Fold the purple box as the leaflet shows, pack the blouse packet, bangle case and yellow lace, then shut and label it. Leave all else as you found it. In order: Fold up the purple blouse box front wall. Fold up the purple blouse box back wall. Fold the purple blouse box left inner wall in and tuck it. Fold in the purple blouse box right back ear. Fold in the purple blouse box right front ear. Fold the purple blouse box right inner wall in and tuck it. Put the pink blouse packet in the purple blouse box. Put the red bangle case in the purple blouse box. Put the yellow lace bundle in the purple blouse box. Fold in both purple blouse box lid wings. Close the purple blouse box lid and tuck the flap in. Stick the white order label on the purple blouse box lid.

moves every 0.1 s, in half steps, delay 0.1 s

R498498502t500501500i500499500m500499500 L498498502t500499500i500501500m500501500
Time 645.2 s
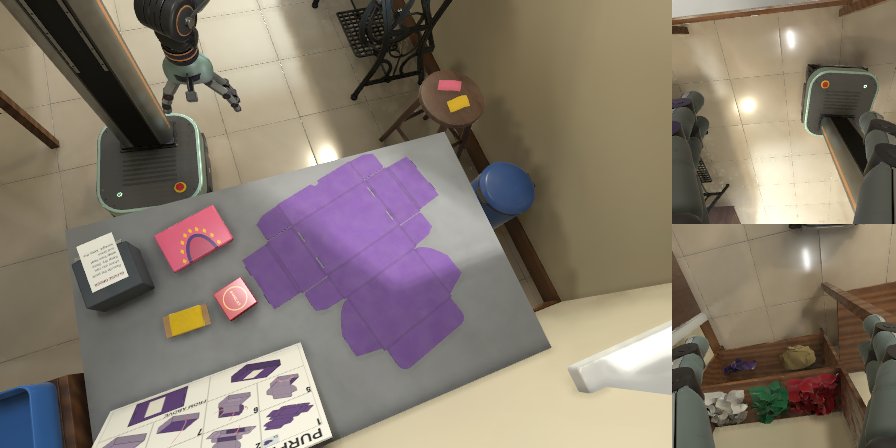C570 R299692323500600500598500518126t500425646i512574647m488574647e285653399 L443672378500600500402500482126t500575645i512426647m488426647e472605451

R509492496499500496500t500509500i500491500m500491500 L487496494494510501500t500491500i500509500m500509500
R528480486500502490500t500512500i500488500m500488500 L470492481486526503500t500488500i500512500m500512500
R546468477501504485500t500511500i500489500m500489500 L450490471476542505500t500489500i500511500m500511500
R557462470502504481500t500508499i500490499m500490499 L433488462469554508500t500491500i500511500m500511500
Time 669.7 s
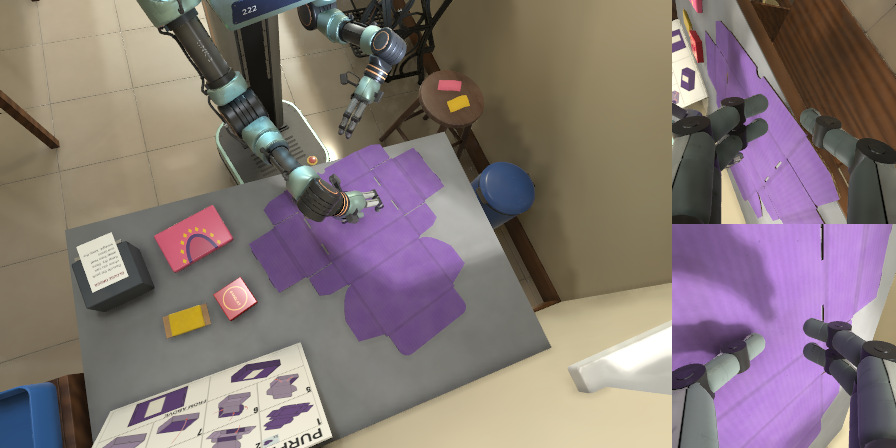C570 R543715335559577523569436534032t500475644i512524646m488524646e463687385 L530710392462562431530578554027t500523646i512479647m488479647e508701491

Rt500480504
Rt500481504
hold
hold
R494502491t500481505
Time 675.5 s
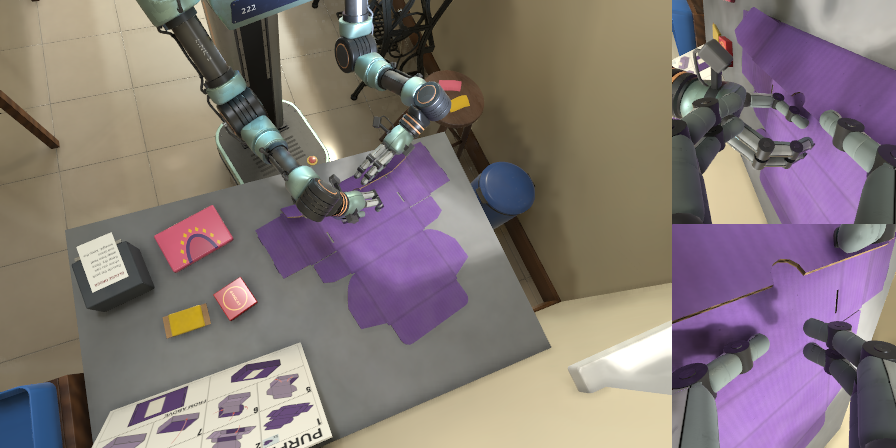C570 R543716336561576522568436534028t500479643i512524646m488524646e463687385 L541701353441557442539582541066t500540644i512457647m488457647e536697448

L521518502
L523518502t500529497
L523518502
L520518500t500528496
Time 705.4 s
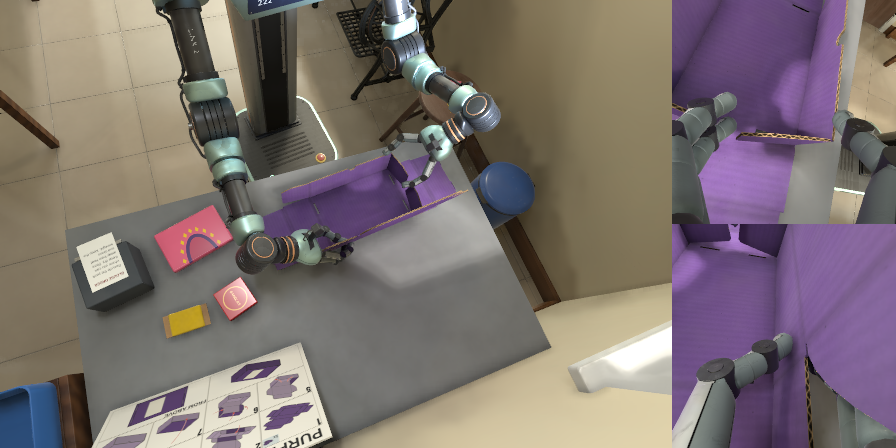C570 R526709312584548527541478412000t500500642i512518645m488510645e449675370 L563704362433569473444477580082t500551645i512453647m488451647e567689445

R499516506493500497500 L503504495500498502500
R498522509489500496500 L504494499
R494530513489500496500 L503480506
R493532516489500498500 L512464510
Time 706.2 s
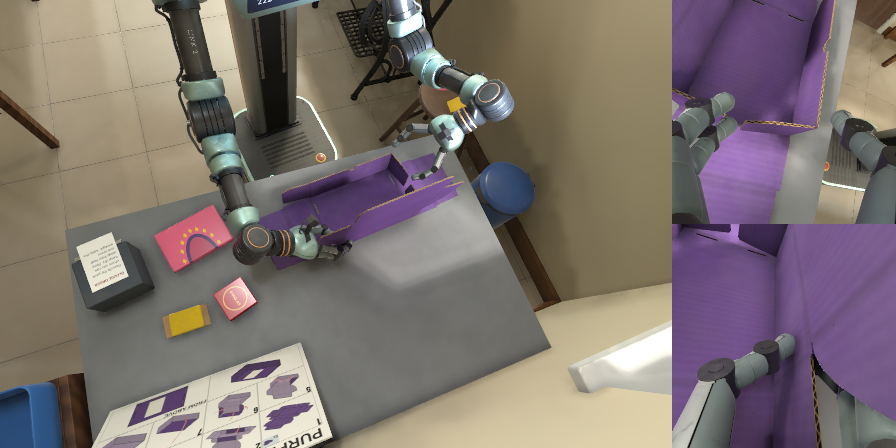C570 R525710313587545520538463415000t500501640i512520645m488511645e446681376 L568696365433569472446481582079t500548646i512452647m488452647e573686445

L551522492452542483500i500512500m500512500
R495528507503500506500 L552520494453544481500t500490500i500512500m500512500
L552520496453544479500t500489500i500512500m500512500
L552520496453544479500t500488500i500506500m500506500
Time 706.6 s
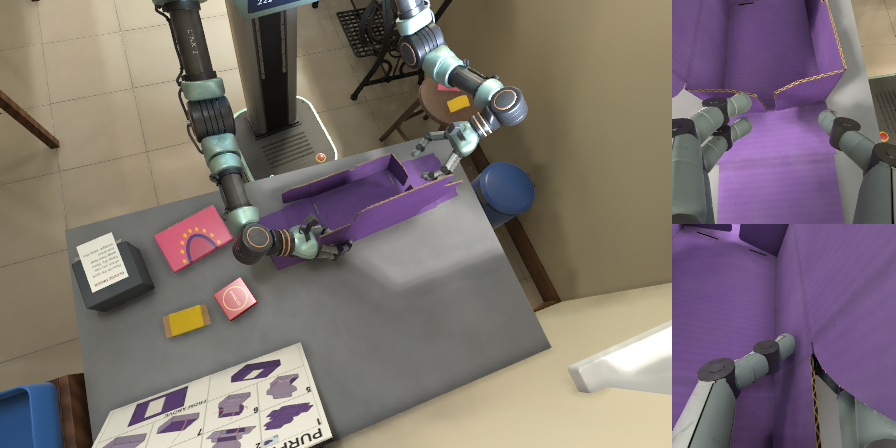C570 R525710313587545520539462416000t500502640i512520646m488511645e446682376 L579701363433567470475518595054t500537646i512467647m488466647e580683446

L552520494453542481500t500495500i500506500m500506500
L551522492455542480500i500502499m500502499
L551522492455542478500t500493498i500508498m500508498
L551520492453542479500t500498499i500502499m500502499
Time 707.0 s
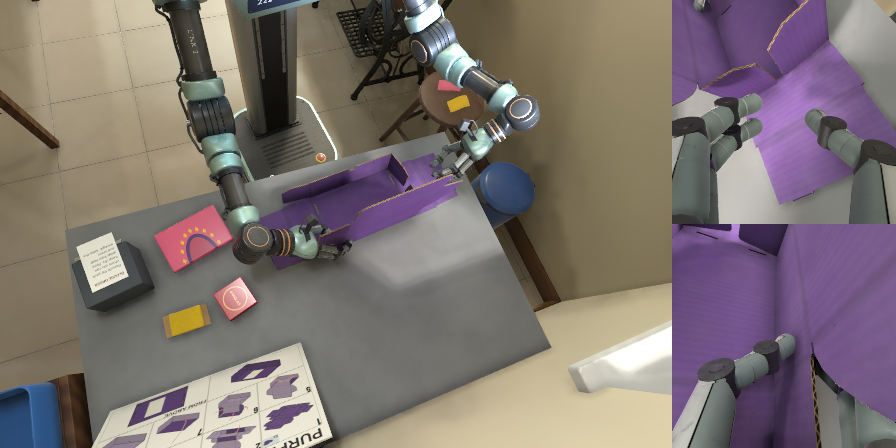C570 R525710314587545520539463416000t500502640i512520646m488511645e446682376 L591705362432566468510551585036t500527646i512474647m488474647e585678445

L549520492453540481500t500492498i500505499m500506499
L550522494453538481500t500502501i500498501m500499501
L546522495455538480500t500502501
L538520497462532481500
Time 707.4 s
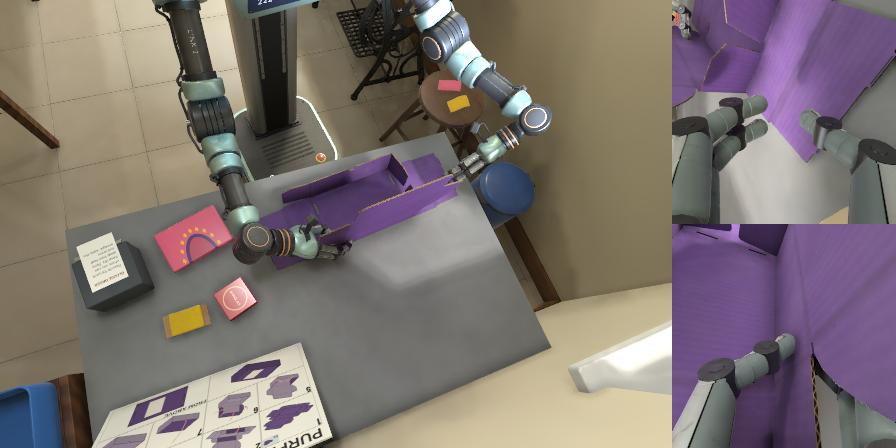C570 R525710314587545520539463416000t500502640i512520646m488511645e446682376 L603710361432564465541573555026t500522644i512478646m488479646e590670441

L528516497468526484500
L516510499480516490500m500499500
hold
hold
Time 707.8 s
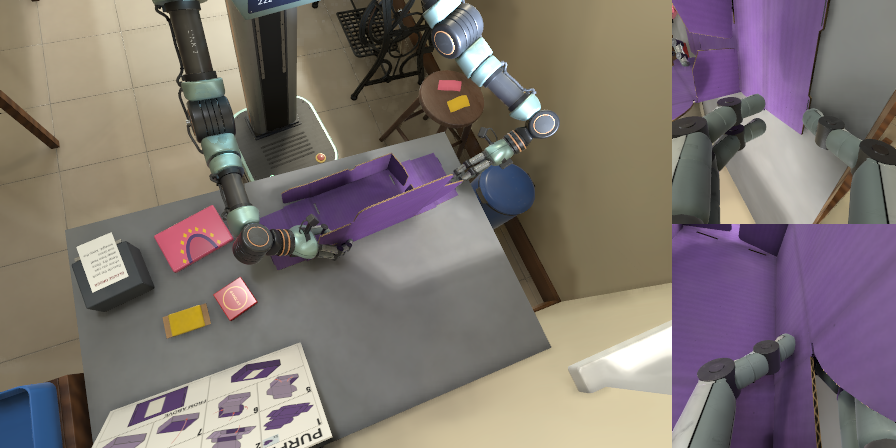C570 R525710313587545520539463416000t500502640i512520646m488511645e446682376 L609713360432563463557577527031t500525645i512476647m488477647e593661437

hold
hold
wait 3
L495506497500500498500
L493512495500498498500
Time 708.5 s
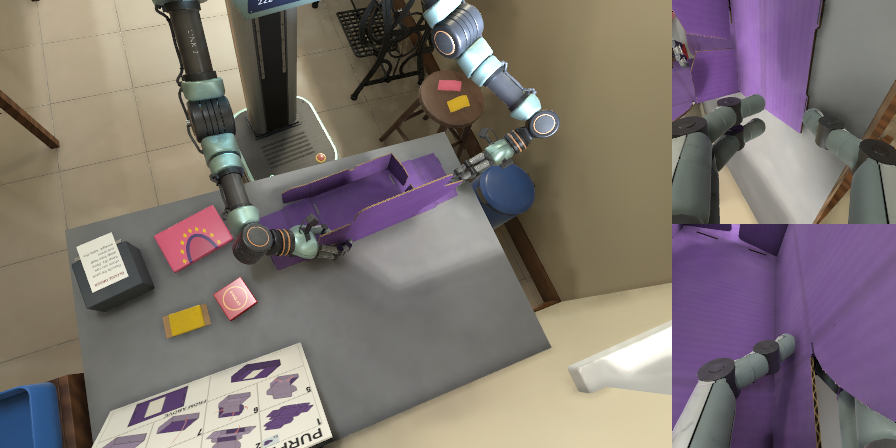C570 R525710314587545520539463416000t500502640i512520646m488511645e446682376 L609714360432564463558577527032t500525645i512476647m488476647e593662437

L487510494500498498500
L482504493
L480502492
L480500492
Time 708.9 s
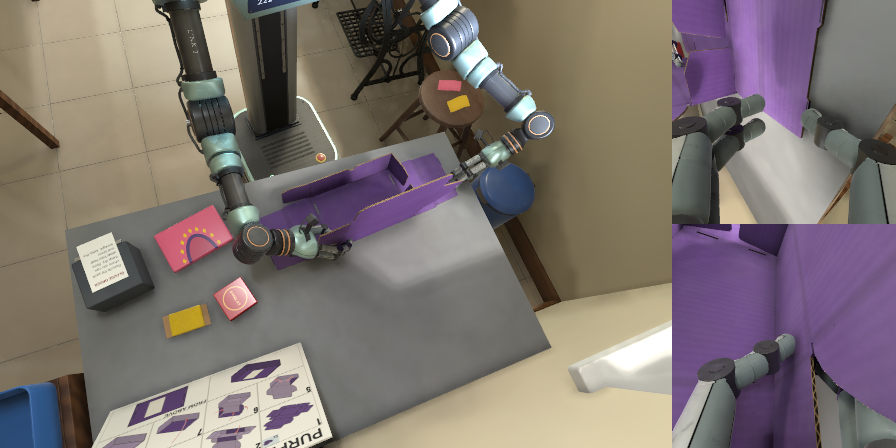C570 R525710314587545520539463416000t500502640i512520646m488511645e446682376 L607715359434565462559576527030t500523645i512476647m488476647e592665438

L482492491t500502501
L482484493
L482476493
L482470491t500494500
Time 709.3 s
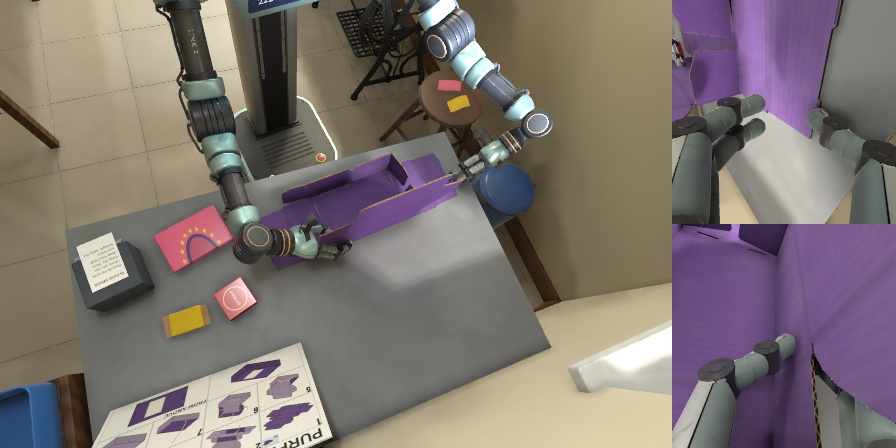C570 R525710314587545520539463416000t500502640i512520646m488511645e446682376 L606713359434565463559576527037t500530646i512476647m488476647e591667439

L477466488t500491499
L468460484t500489498
L451454477t500487498
L442454473t500485497
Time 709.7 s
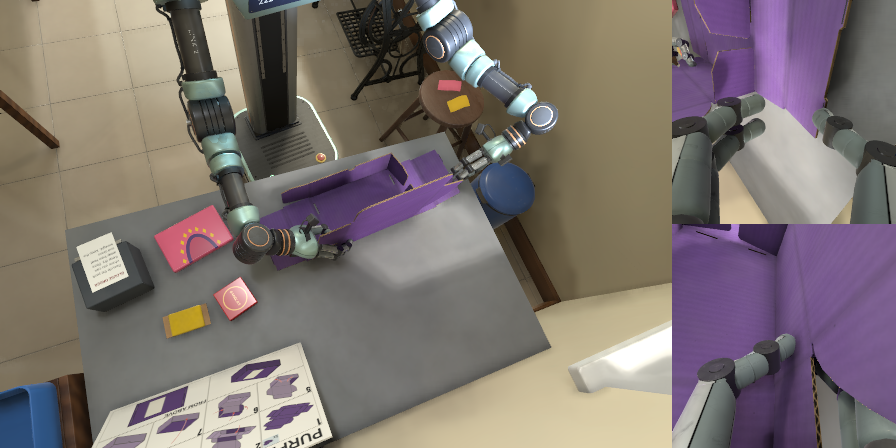C570 R525711314587545520539463416000t500502640i512520645m488511645e446682376 L604706358435566463560575528040t500533647i512476647m488476647e590669440

L479474488t500486498
L526494509t500492499
L536496515t500501501
L514498508t500506501
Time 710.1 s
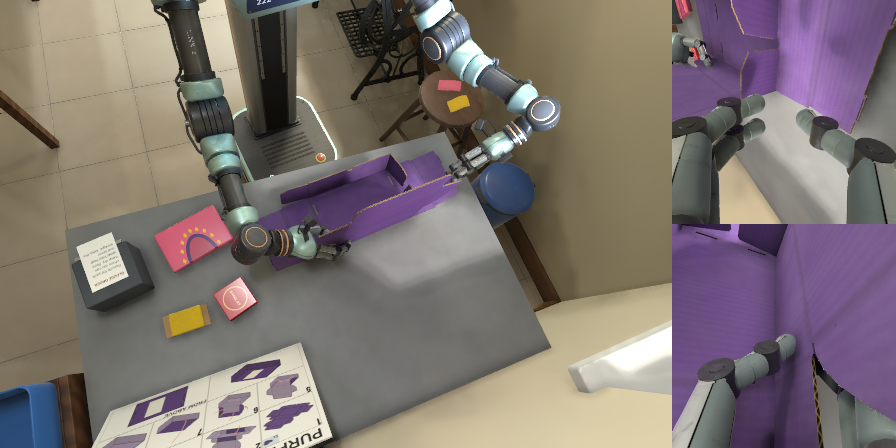C570 R525711313587545520538463416000t500502640i512520646m488511645e446682376 L601699356434565463559576527025t500518644i512476647m488476647e590669439

Lt500507501
hold
hold
hold
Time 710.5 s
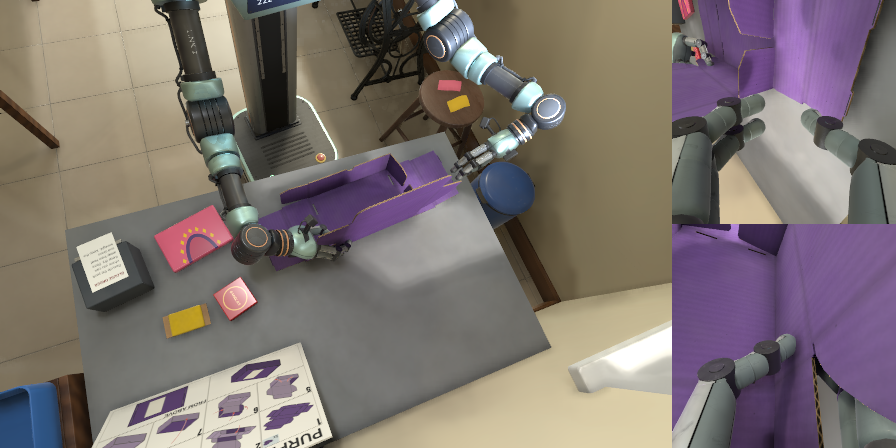C570 R525711313587545520538463416000t500502640i512520646m488511645e446682376 L603699357433564462559576527031t500524645i512476647m488476647e591668440

L502500500
L504500499
hold
hold
L500502500
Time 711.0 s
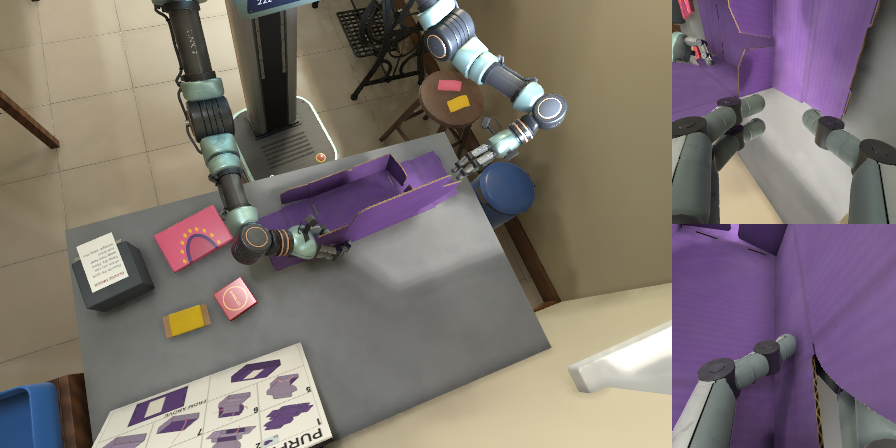C570 R525711313587545520538463416000t500502640i512520646m488511645e446682376 L604699357433564462559576527031t500524645i512476647m488476647e591668440

hold
L507516503500502502500
L520542508503504504500
L525562511503504504500
L514568508500500500500
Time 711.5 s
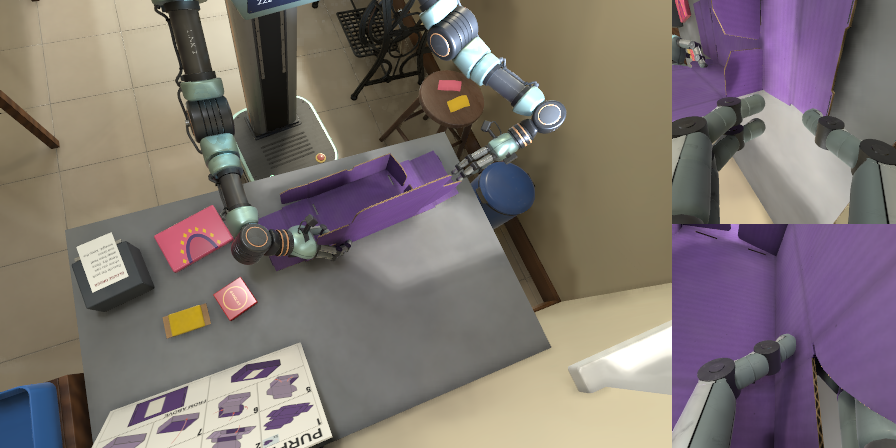C570 R525711313587545520538463416000t500502639i512520646m488511645e446682376 L606705359431563464558577527031t500524645i512476647m488476647e592665438

L494558499499496496500
L469530486
L455496478500502500500
L457462480503508507500
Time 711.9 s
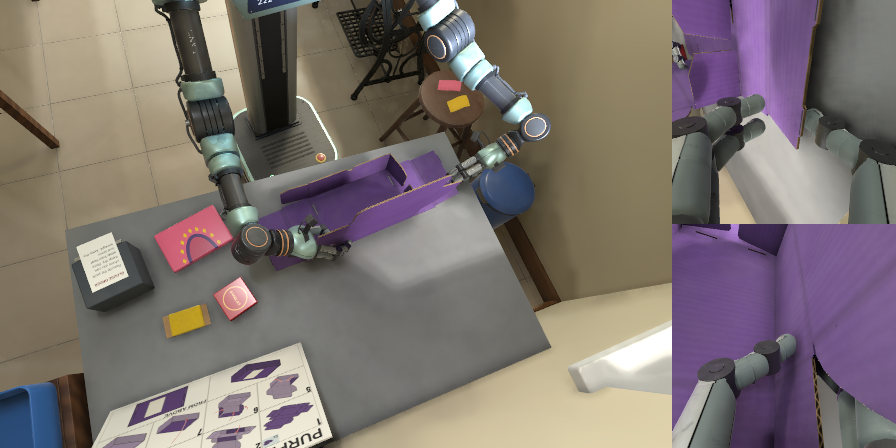C570 R525711313587545520538463416000t500502639i512520646m488511645e446682376 L603715358432564464558577527031t500525645i512476647m488476647e590666437

L466440482504508509500
L468428484
L462428485500502502500
L453426481t500499500
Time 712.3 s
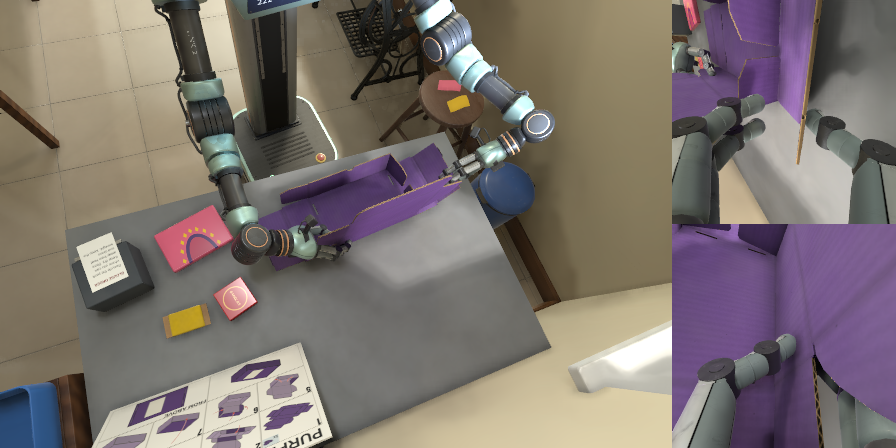C570 R525711313587545520539463416000t500502639i512520646m488511645e446682376 L595702354428562467556579526033t500526645i512476647m488476647e588667435

L446430474
L437440471
L426452467t500498500
L424470466
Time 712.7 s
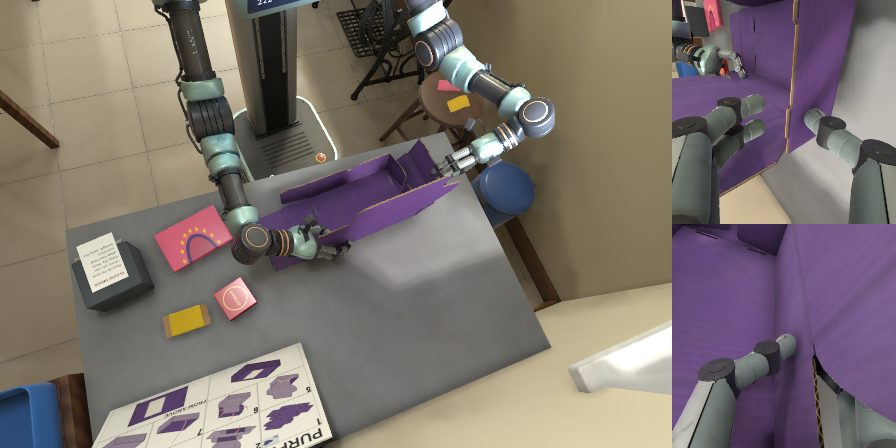C570 R525711313587545520539463416000t500502639i512520646m488511645e446682376 L582687348428562468556579526033t500526646i512476647m488476647e583669432

L426486466t500498500
L431498469t500498500
L462498485t500506500i500493500m500493500
L521488512t500508500
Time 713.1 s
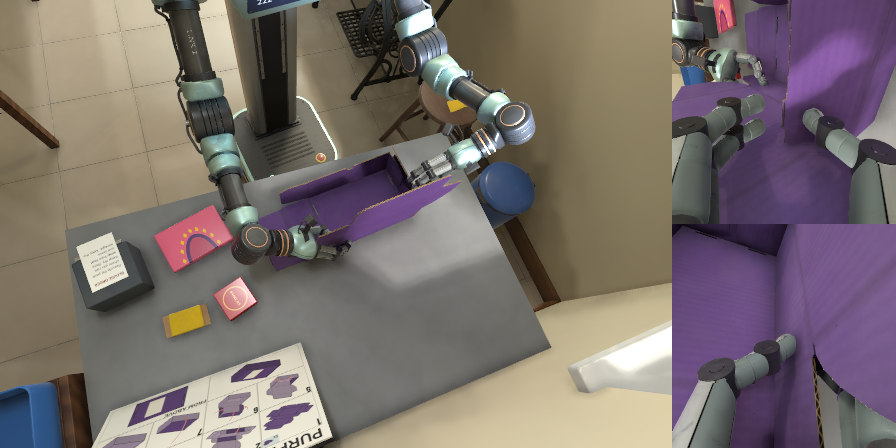C570 R525711313587545520539463416000t500502639i512520646m488511645e446682376 L567684341428562468556579526032t500525646i512476647m488476647e574671427

L562480537t500509500
L577484550t500506499m500497500
L572494555
L564504559t500501500
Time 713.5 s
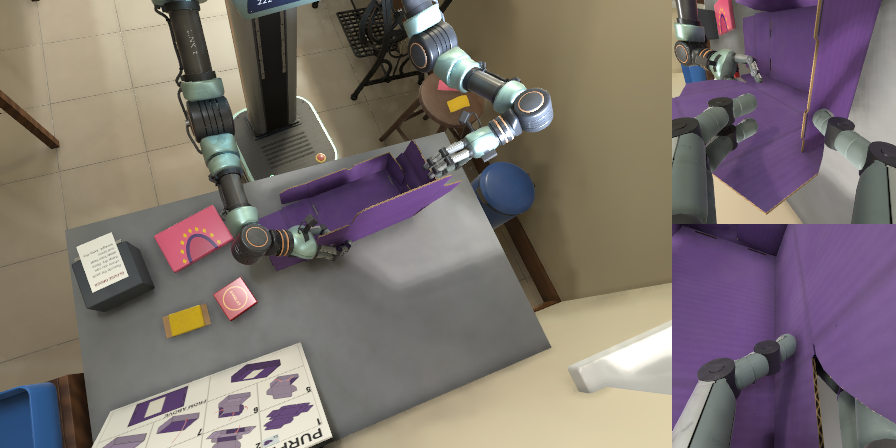C570 R525711313587545520539463416000t500502639i512520646m488511645e446682376 L579681350428561468556579526048t500534645i512469647m488470647e580670431

L561516561t500498500
L555530561
L552544555
L548558548
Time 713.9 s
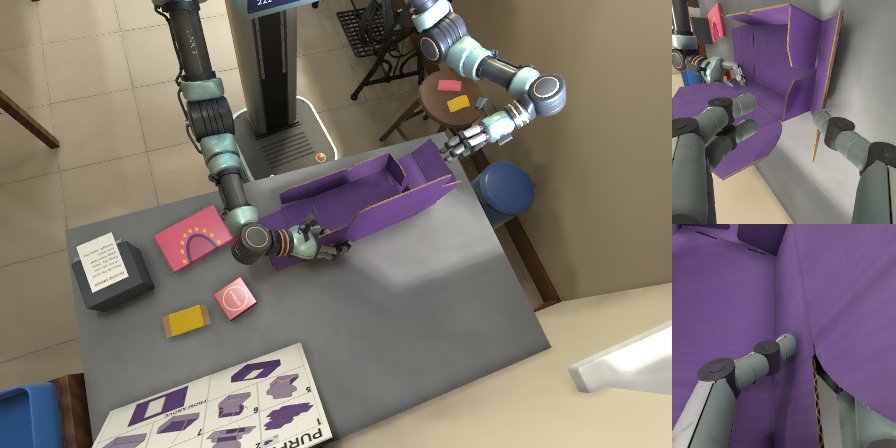C570 R525711313587545520539463416000t500502639i512520646m488511645e446682376 L592686363428561468556579525047t500533645i512469647m488469647e589672442

L535552534t500499500
L518528517
hold
hold
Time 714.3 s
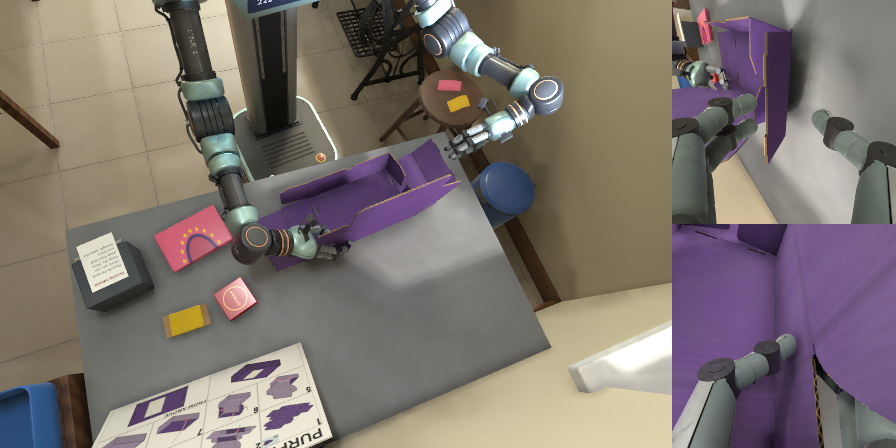C570 R525711313587545520539463416000t500502639i512520646m488511645e446682376 L598694369428561468556579525046t500533645i512469647m488469647e592674449

hold
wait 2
L499498496
hold
hold
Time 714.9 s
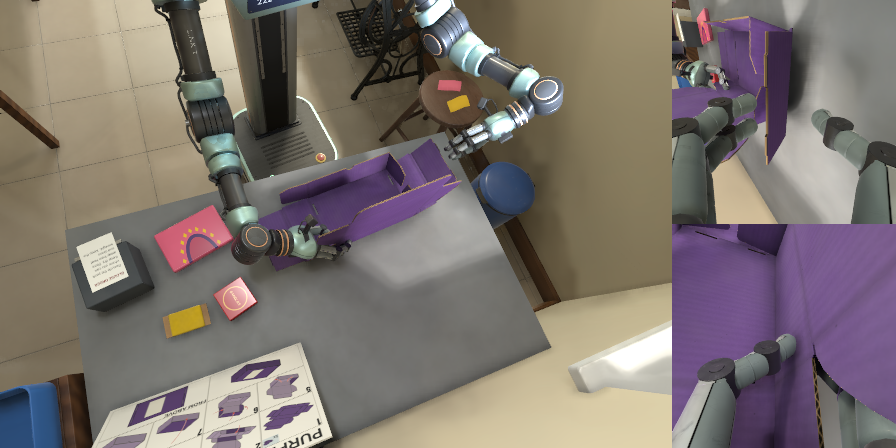C570 R525711313587545520539463416000t500502639i512520646m488511645e446682376 L598694369428561468556579525046t500532645i512469647m488469647e592674449

hold
R504526511 L503502504
R513526514 L508502511500498500500 B501498497
R525526522503496504500 L516500519500496500500 B502496493
R536526526503492504500 L523500526500496500500 B502495489
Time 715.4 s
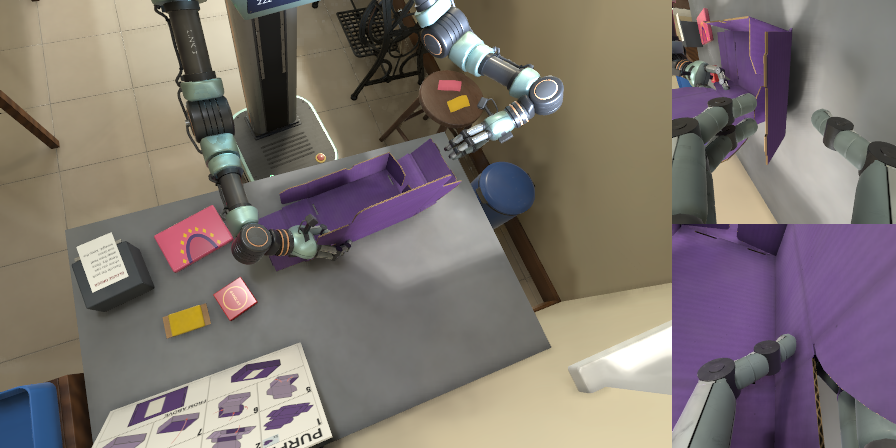C570 R525711313587545520538463415000t500502639i512520646m488511645e446682376 L598694369428561468556579526046t500532645i512469647m488469647e592674449

R545526530503492504500 L531500535500494500500 B503493486
R554526534503492504500 L537500542500494500500 B503491484
R558526538503490506500 L540500547500494500500 B504490482
R565526542503490506500 L543500553500492500500 B504490479
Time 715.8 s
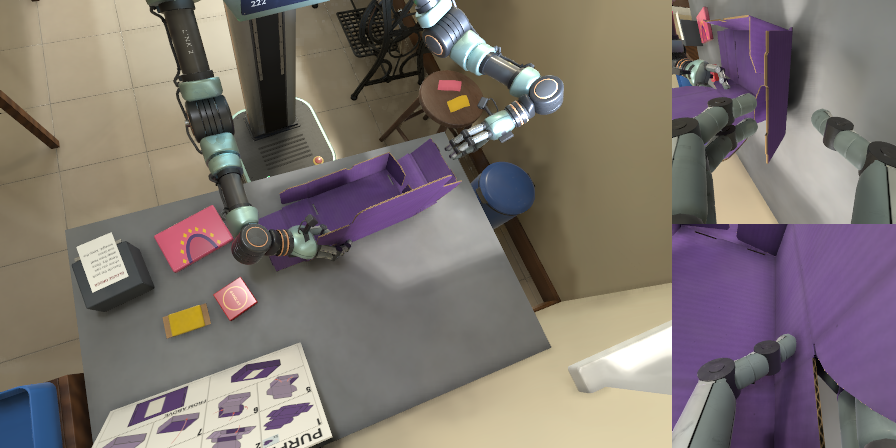C570 R525711313587545520538463416000t500502639i512521646m488511645e446681376 L598694369428561467556579526046t500532645i512469647m488469647e593675450

R565526542503490504500 L545500552500492500500 B504489479
R565526542503490504500 L545502552500492500500 B504489479
R563526541503490504500 L543500551500492500500 B504490480
R556526538503490504500 L540500547500492500500 B504491481
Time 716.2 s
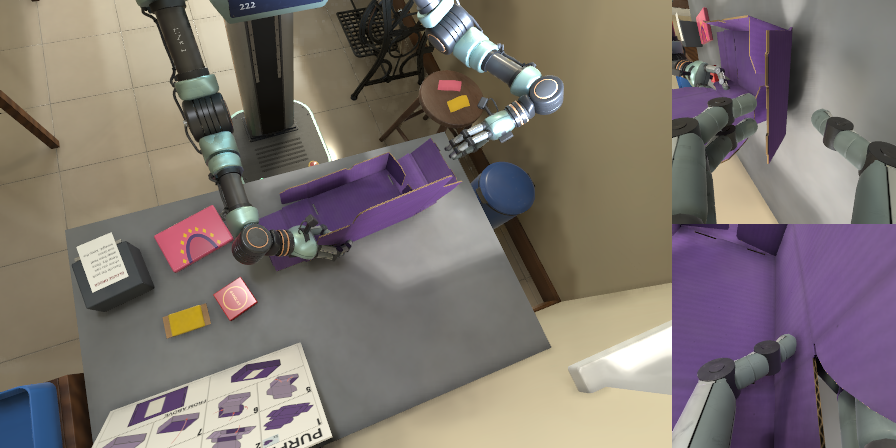C570 R525711313587545520538463415000t500502639i512521646m488511645e445679375 L598694369428562467556579525046t500532645i512469647m488469647e595673452

R552526537503492504500 L537500544500494502500 B504491483
R543526530503494504500 L529500535500496502500 B503492486
R536526526503494504500 L523500526500496500500 B502494488
R522526520 L516500517 B501496492
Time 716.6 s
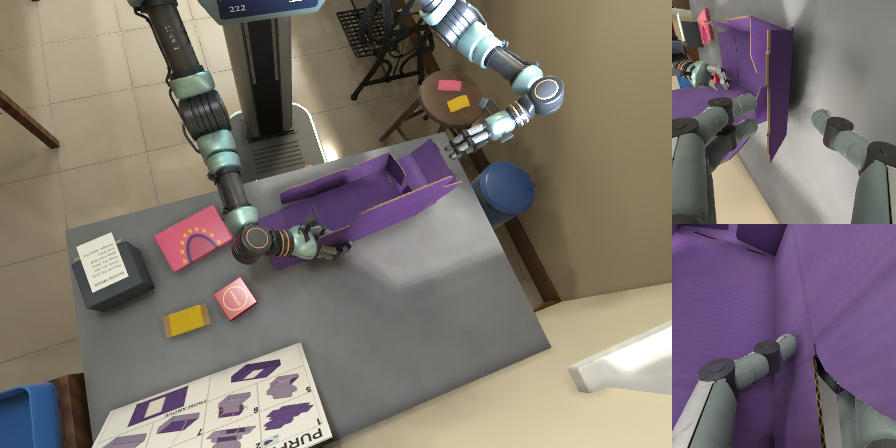C570 R525711313587544520538463415000t500502639i512521646m488511645e444677375 L598694369428561468556579525046t500532645i512469647m488469647e596669453

R511526516 L508500509500498500500
R502526512503498506500
L500500500
R500526510503498504500
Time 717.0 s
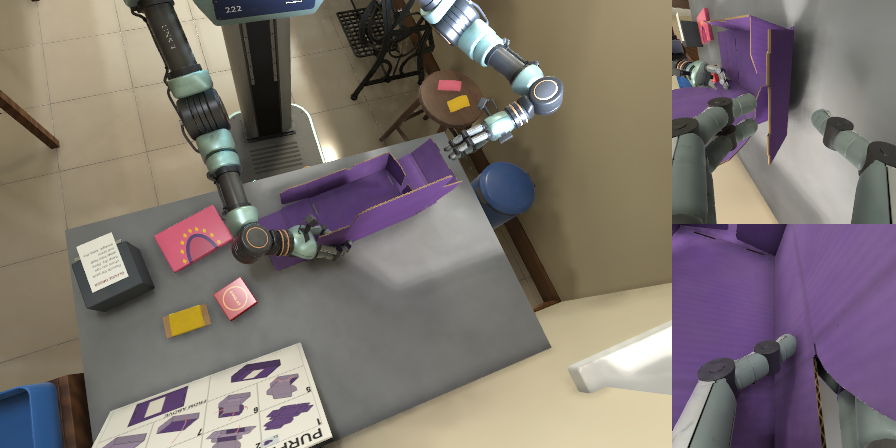C570 R525711313587545520538463415000t500502639i512521646m488511645e444676375 L598694369428561467556579525046t500532645i512469647m488469647e597668454

hold
hold
R499514504500500502500 L512534512
R498524509503498504500 L522568520
